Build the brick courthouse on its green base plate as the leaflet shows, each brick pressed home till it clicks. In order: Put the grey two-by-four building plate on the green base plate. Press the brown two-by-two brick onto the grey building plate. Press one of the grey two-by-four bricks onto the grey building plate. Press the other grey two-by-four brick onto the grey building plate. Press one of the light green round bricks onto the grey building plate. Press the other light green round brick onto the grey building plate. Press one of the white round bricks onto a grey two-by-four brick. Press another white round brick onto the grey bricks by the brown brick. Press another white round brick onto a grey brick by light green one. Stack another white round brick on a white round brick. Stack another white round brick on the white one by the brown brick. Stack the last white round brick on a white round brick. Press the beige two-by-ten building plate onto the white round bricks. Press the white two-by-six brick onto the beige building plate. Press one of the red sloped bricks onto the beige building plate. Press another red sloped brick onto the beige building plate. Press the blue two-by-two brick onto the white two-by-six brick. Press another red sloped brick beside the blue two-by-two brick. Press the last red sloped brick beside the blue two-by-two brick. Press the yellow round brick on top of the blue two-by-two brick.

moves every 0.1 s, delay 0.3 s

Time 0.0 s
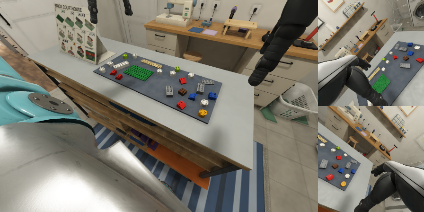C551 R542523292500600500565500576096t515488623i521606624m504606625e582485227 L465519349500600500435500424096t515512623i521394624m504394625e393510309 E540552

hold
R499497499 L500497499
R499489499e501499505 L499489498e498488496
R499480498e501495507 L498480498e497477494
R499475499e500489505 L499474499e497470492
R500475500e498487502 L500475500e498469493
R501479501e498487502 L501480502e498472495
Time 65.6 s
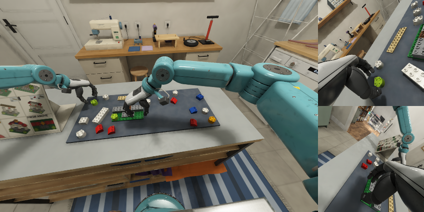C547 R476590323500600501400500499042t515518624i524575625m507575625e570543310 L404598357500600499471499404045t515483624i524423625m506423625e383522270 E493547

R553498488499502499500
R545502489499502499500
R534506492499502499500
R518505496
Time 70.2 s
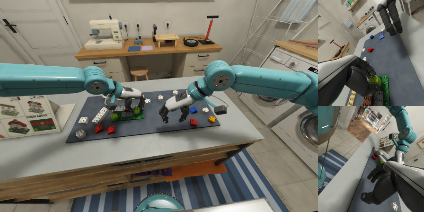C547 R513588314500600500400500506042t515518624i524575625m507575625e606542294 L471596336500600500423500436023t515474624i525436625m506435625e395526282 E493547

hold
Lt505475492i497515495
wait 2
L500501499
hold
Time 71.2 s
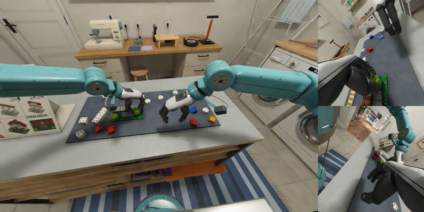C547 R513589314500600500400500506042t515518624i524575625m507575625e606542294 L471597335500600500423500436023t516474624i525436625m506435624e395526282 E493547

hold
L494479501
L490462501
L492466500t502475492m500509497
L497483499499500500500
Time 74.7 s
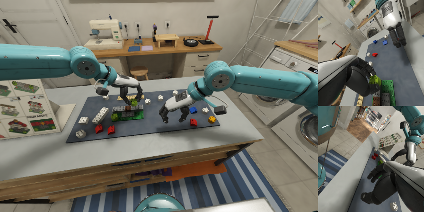C547 R513589314500600500400500506042t515518624i524575625m507575625e606542294 L470582335502600498423500436023t515474624i524436625m506435625e394517279 E493547

L501504500500500499500
L503512500500501499500
L505522500500501499500
L507530500500501499500e504516508
L507532499501501498500e501522507
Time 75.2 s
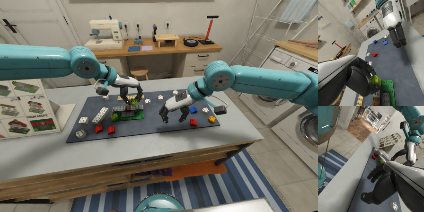C547 R513589314500600500400500506042t515518624i524575625m507575625e606542294 L470582335502600498423500436023t515474624i524436625m506435625e394518279 E493547

L504523498501501498500
L501510498
hold
hold
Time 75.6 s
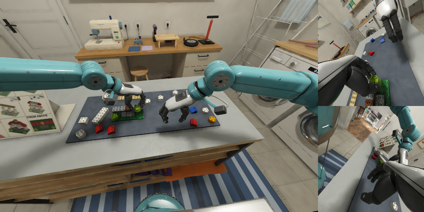C547 R513589314500600500400500506042t515518624i524575625m507575625e606542294 L473593335504600498422502437023t515474624i524436625m506435625e395524282 E493547

hold
L499502500
hold
hold
hold
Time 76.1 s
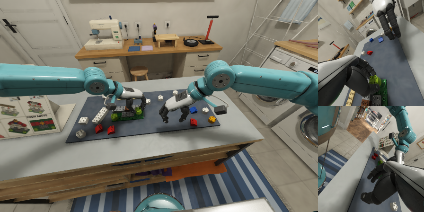C547 R513588314500600500400500506042t515518624i524575625m507575625e606542294 L473596334505600498422503437023t515474624i524436625m506435625e395525282 E493547

L497479499
L494460498
L495464499
L499482499
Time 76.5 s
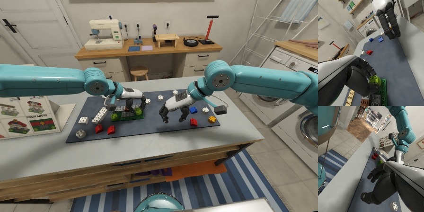C547 R513588314500600500400500506042t515518624i524575625m507575625e606542294 L473596334505600498422503437023t515474624i524436625m506435625e395526282 E493547

hold
L500498500
hold
hold
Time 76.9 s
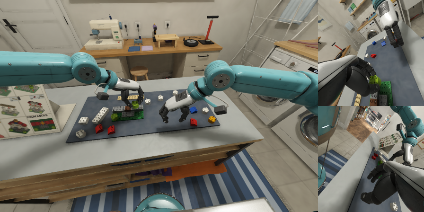C547 R513588314500600500400500506042t515518624i524575625m507575625e606542295 L471584334505600499422503437023t515474624i524436625m506435625e393520279 E493547

hold
L499501501
L496500501
L491498501500499500500
L483495501500498500500
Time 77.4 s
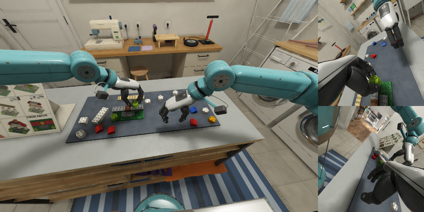C547 R513588314500600500400500506042t515518624i524575625m507575625e606542294 L471583334505600498422503437023t515474624i524436625m506435625e393520279 E493547

L476493502500496500500
L469491502500495500500e484496483
L462489501500494501500e482493479
L454486499500493501500e480491474
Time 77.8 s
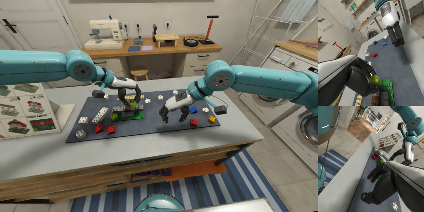C547 R513588314500600500400500506042t515518624i524575625m507575625e606542294 L469583334505600498423503437023t515474624i524436625m506435625e391520277 E493547

L447483496500492501500e476491466
L442481492500490501500e475493461
L441480488499489501500e476494457
L443480483499489500500e479495456
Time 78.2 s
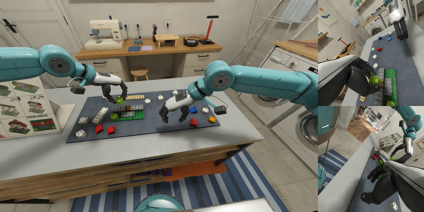C547 R513589314500600500400500506042t515518624i524575625m507575625e606542294 L455579335505600499428503431023t515474624i524436625m506435625e383518268 E493547

L446482479500489501500e481500456
L451485477500489501500e483504456
L457489474499490501500e486509459
L463492473499491501500e489511462
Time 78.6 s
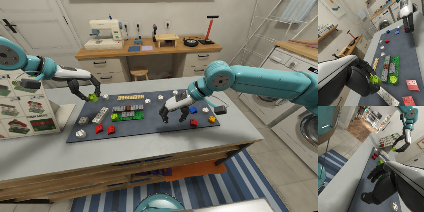C547 R513589314500600500400500506042t515518624i524575625m507575625e606542294 L431571331504600500439502421023t515474624i524436625m506435625e373515251 E493547

L469494473499492501500e490517464
L475497472499494501500e492522469
L481501473499496502500e493528473
L487503475499497502500e495533479
